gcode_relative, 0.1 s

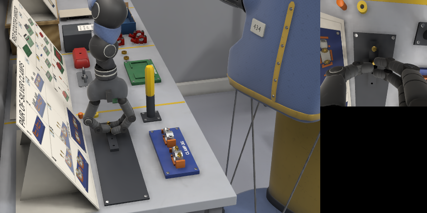R 651 -132 21, -1 0 -100, -91 42 1, 0, tips 0 -12 157, 15 10 159, -15 9 159. Base. Camera 1287 977 813, -52 -70 -49, -80 60 -2

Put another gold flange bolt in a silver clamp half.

G4 P0
